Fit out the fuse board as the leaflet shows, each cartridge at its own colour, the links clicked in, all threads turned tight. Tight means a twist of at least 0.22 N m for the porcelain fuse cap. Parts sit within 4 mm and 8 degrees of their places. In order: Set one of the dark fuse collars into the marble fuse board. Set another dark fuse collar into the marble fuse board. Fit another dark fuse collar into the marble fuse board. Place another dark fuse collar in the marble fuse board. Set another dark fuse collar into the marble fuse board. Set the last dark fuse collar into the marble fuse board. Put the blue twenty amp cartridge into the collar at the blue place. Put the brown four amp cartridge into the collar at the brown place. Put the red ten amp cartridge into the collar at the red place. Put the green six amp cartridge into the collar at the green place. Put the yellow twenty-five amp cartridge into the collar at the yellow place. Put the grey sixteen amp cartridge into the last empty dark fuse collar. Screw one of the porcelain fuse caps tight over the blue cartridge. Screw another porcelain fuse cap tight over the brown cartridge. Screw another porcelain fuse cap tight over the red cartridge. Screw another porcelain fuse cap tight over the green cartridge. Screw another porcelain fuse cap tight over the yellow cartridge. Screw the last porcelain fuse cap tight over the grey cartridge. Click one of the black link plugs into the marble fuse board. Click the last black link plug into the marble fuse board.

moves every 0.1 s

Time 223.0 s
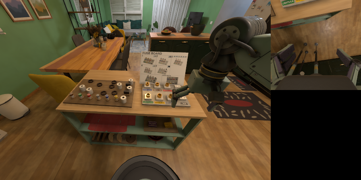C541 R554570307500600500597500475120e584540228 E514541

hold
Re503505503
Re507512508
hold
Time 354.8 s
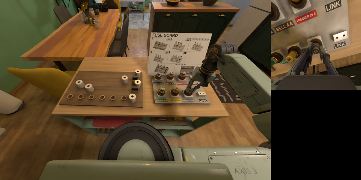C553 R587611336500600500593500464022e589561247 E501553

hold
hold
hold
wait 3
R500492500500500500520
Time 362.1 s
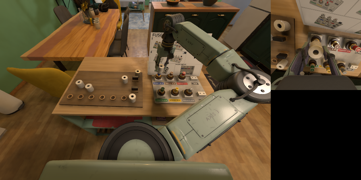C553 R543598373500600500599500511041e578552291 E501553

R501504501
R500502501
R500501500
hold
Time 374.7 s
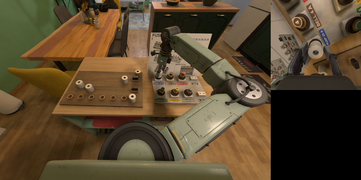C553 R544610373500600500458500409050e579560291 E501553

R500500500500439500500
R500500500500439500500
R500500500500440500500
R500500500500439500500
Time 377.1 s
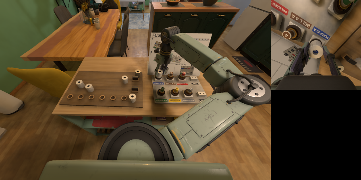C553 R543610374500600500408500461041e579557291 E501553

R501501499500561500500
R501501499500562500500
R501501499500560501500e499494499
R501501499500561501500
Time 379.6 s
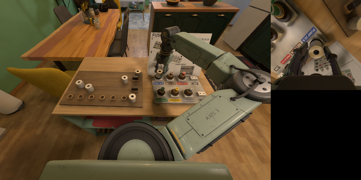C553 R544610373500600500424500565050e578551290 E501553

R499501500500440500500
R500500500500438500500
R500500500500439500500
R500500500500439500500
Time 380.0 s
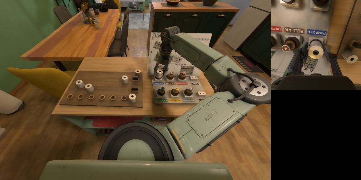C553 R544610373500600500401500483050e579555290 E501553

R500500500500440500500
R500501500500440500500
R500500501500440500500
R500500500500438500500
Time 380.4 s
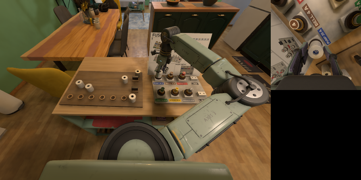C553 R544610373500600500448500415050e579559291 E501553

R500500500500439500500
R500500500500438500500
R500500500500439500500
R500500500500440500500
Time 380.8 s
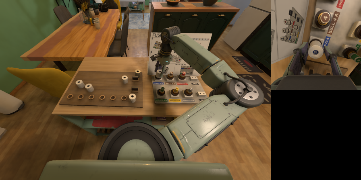C553 R544610373500600500522500402050e579561291 E501553

R500500500500440500500
R500500500500439500500e500508502
R500500500500444500500
R500500500500464500500
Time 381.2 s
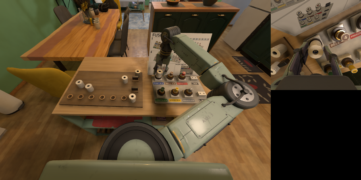C553 R544610373500600500591500459050e580564292 E501553

R500500500500486500500
hold
hold
R500500500500506499486
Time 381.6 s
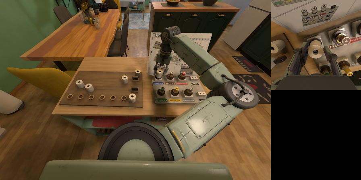C553 R544610373500600500593500463050e580565292 E501553

R500500500500514499500
R500500500500533500500
R500501500500551501500
R500501500500560500500
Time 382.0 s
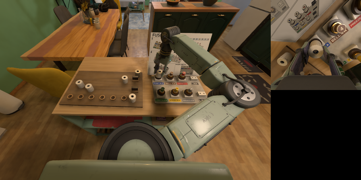C553 R544610373500600500561500421041e580563292 E501553

R500501500500562500500
R500501500500562500494e500497499
R501501500500562500500
R501501500500563500500
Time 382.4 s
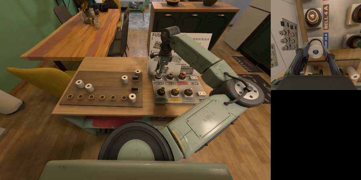C553 R543610373500600500478500402041e579561291 E501553

R501501500500563500500
R501501500500563500500
R501501500500562500500
R501501500500562500500
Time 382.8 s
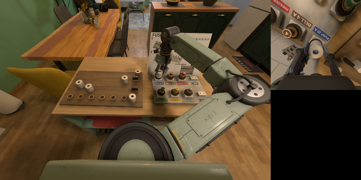C553 R543610374500600500411500455041e579558291 E501553

R501501499500562500500
R501501499500563500500
R501501499500562500500e499494500
R501501499499562500500
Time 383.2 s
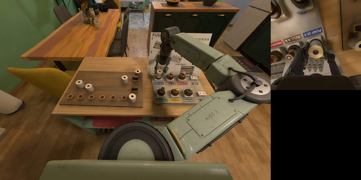C553 R544610374500600500409500542041e579554290 E501553

R500501499500561500500
R500501499500561501500
R500501499500562501500
R500501499500563501500
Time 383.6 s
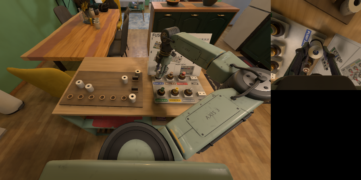C553 R544610374500600501473499596042e578550290 E501553

R501501500500562500500
R500501499499553500500
R499501500500541500500
R500501499500529500505
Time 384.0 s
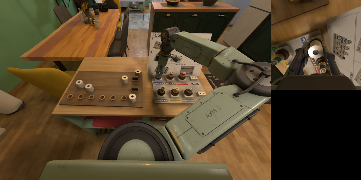C553 R544611373500600500538499592042e576545289 E501553

R500500499500520500504
R499500500500510500500
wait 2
R499500500500502501500
hold
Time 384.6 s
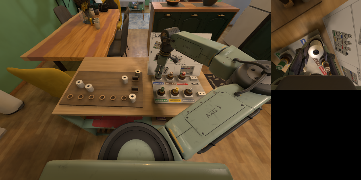C553 R544611373500600500549500587041e576544289 E501553

hold
R499500500500502500515
hold
hold
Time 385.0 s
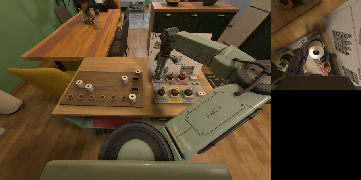C553 R543611373501600500550499587049e576544289 E501553

hold
hold
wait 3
R500491500
R499480500
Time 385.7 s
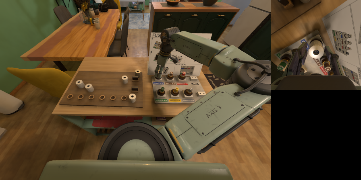C553 R543610373500600500550500586056e576543289 E501553

R492464500500499500500e495489500
R480456498500497500500e495496506
R460464496500488500500e493499512
R442481493499478500500
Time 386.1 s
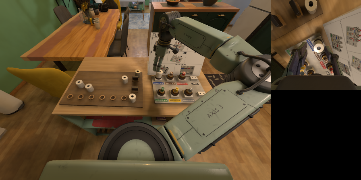C553 R535594373500600501544499590056e574540291 E501553

R434495493499466500500
R434500493500456500500
R436503493500450501500
R439503493500449501500
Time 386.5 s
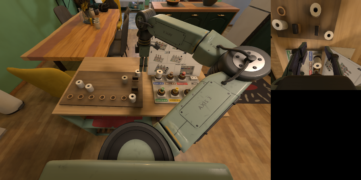C553 R509593370500600500488500599056e567541301 E501553

R438503493500447500500
R440503493500447500500e474513534
R439502493500447500500e470510533
R440503493499448501500e466504530
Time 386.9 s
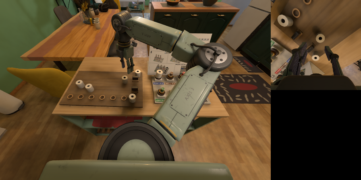C553 R483594367500600500423500564056e556545315 E501553

R440502494500448501500e463504529
R440502494500448501500
R440503493500448500500
R441503493500448500500
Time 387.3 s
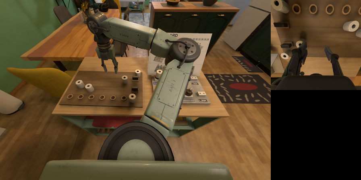C553 R458595364500600500400500494056e539548327 E501553

R441503493500448501500
R440503494500448501500
R440503494501449501500
R438503493501450501500
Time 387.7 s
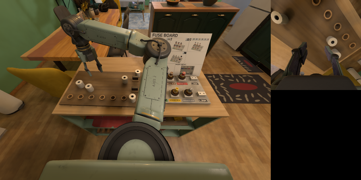C553 R433596362500600499431500427056e518551336 E501553

R438504493500457501500
R439507493500466500500
R447514494501478501500
R458519496501488501500
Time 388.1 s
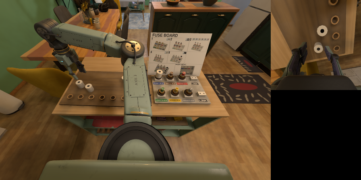C553 R411599359501600499473499404056e494554338 E501553

R476521499501496501500
R487520499
R494516500
R498510500
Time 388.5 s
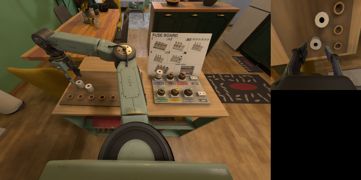C553 R401608358500600500479500402056e488558338 E501553

R500505500
R501503501
hold
hold
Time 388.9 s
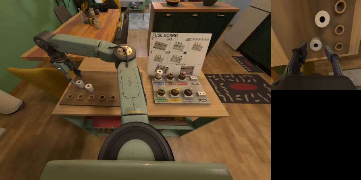C553 R401609358500600500479500402056e489558339 E501553

hold
R500508500
R501517500
R502524500
R501523500e503514502
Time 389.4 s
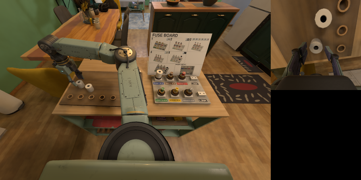C553 R401615359500600500479500402056e489561339 E501553

R500516500e499512502
R500509500
R500503500
hold
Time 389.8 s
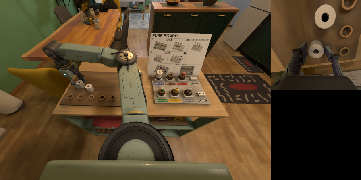C553 R401620359500600500479500402056e490565340 E501553

hold
hold
R500500500500500500480
hold
R500500500
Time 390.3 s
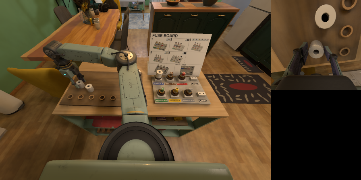C553 R401620359500600500479500402051e490565340 E501553

hold
hold
hold
hold
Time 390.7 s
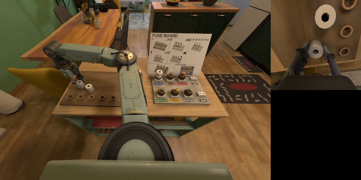C553 R401620359500600500479500402041e490565340 E501553

R500500500500500500494
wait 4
R500491500
R500479500
R501461500
